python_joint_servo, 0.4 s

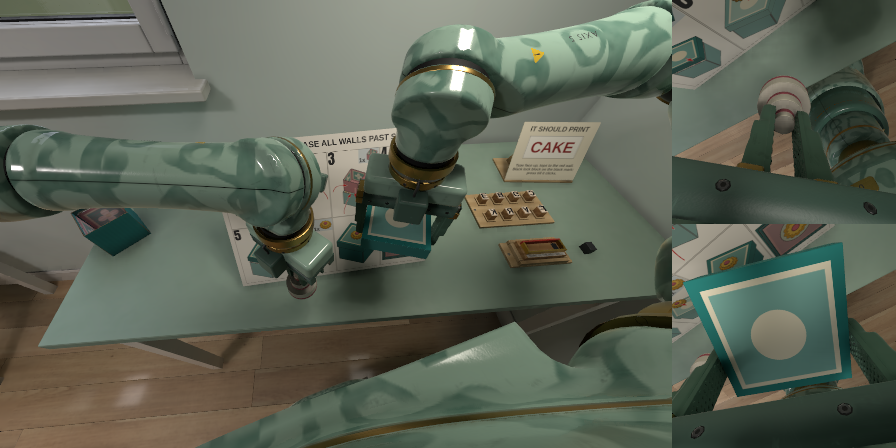R joints 110 51 -94 140 -115 106 -95, 322 -179 1021, 0 0 -100, -50 -86 0, 98. L joints 99 9 -95 116 120 -103 83, 328 -21 960, 0 0 -100, -83 -56 0, 17. Torso joints 314. Base. Head -18 54. Camera 145 -24 1340, 55 -18 -81, -31 -95 0
right.servo_j([1.925, 0.884, -1.644, 2.443, -2.003, 1.852, -1.650])
right.gripper.move(0.098)
left.servo_j([1.720, 0.161, -1.661, 2.025, 2.098, -1.793, 1.443])
left.gripper.move(0.017)
torso.move(0.314)
base.move(0.000, 0.000, 0.000)
head.move(-0.319, 0.950)

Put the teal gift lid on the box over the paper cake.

right.servo_j([1.926, 0.889, -1.645, 2.445, -2.001, 1.851, -1.662])
right.gripper.move(0.095)
left.servo_j([1.720, 0.160, -1.661, 2.023, 2.098, -1.793, 1.443])
left.gripper.move(0.014)
base.move(0.026, 0.124, -0.031)
